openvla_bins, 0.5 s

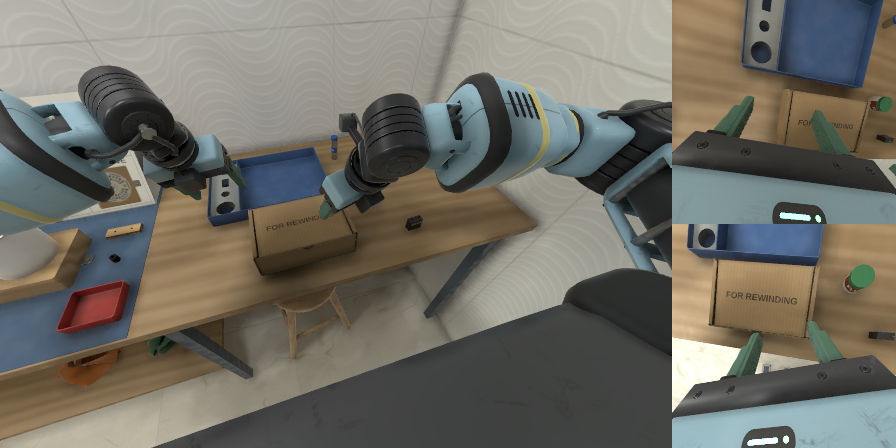R 8 -37 466, -29 29 91, 80 -45 39, 64. L -236 -73 481, 3 29 96, 97 -26 5, 81. Base. Camera 1327, 0 -65 -76

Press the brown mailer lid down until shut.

145 116 121 128 128 128 161 128 128 128 128 128 128 187 128 128 128
